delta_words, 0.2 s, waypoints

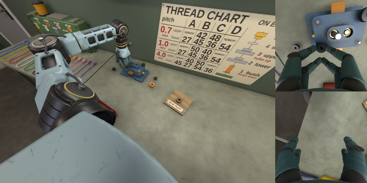R 407 245 -36, -1 100 -1, -4 1 100, 112, tips 19 -66 131, 19 66 131, -19 66 131, -19 -66 131. L -88 432 542, 0 100 0, 80 0 -60, 19, tips 18 17 130, 19 -18 131, -19 -3 130, -19 6 130. Base. Head 47 52. Camera 515, 0 79 61, 100 0 0

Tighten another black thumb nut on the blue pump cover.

R right 0 cw 1i500500500m500500500r500500500 L left 4 up 2 away 4 cw 18 close 15t500476488i500537478m500533474r500468476 B500500500
